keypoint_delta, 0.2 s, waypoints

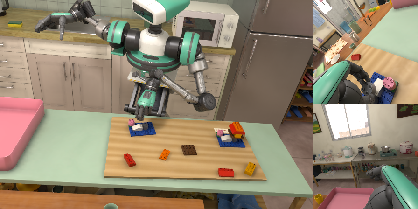R -451 451 1205, -27 63 -73, -96 -24 15, 96, tips 15 -12 123, 21 106 124, 4 106 125, -13 107 122, -28 104 102. L -3 786 1075, -4 100 -4, 33 5 94, 25, tips 15 -26 124, 23 -66 125, 6 -66 125, -10 -42 57, -21 -41 51. Base. Camera 1677, 5 55 83, 100 -10 0

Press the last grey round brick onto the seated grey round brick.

R500500500 L515513491505497496518502523t501487496i499507498m501506497r499499499l500500500 B500500500
